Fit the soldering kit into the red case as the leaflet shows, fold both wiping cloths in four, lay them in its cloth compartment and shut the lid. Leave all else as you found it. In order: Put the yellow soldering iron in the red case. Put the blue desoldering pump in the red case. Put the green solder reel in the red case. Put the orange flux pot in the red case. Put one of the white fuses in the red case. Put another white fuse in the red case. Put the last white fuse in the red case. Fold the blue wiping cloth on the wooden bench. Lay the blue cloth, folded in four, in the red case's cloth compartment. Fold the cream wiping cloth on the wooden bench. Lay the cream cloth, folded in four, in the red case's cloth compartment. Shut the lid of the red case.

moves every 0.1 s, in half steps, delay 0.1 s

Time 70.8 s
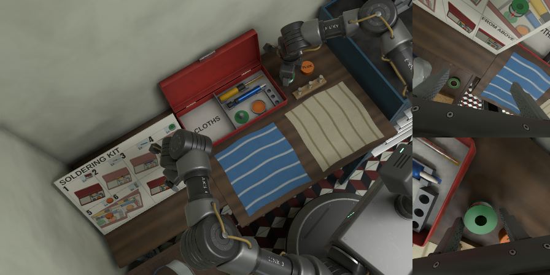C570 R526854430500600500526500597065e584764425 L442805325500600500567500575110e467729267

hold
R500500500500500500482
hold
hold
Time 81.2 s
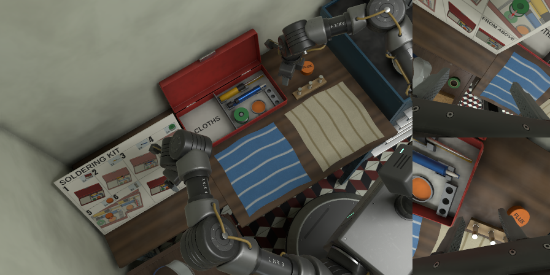C570 R528840424499600500539500592060e585754422 L442805325500600500567500575110e467729267

R579512558501506499500
R564522545500506500500
R539528529
R518526514
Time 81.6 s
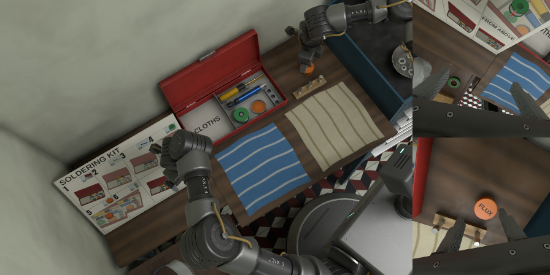C570 R543844436500600500543500590060e601757429 L442805325500600500567500575110e467729267

R504514504
R500504500
hold
hold
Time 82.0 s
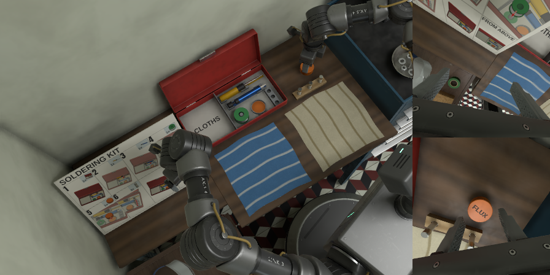C570 R544846437500600500543500590060e603759431 L442805325500600500567500575110e467729267

hold
hold
hold
hold
